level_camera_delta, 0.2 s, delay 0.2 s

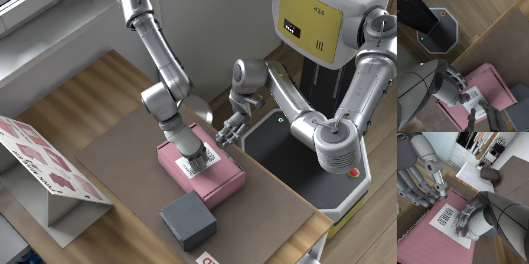R -64 1487 948, 6 100 3, 64 -1 -76, 21, tips 16 32 134, 25 69 135, 6 70 135, -12 69 131. L 16 1462 996, -65 56 -52, -44 -83 -35, 16, tips 16 -35 134, 25 -67 135, 6 -67 136, -11 -67 131. Base. Camera 1591, -3 82 57, 100 4 0

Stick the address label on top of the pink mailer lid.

R517504514501500500504t500499501i500500500m500505503r500500500 L543469441520508487528t497515500i500485500m500485500r500486500 B500500500
